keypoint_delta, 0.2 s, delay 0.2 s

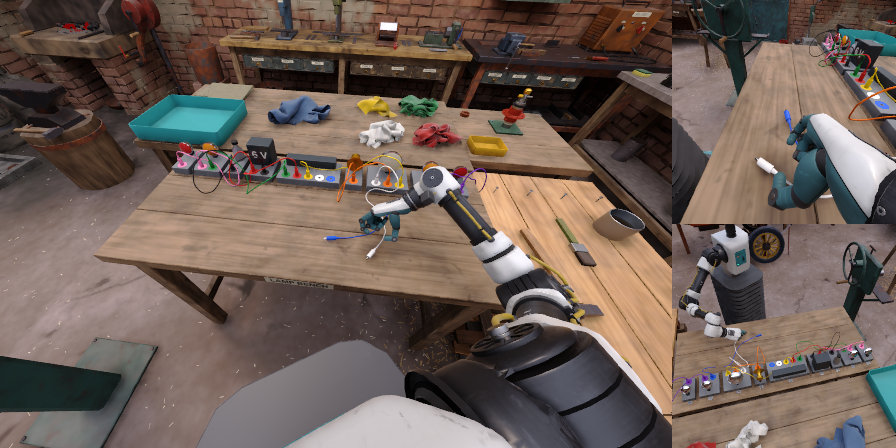R 130 539 385, -22 85 -48, -91 0 41, 27, tips 16 18 106, 16 76 108, 7 44 74, -10 41 66, -21 39 60. Base. Camera 1390, 2 78 63, 100 -2 0

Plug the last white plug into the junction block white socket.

R500504496492499502501499501t500501500i500498500m500500499r500500499l500500500 B500501500
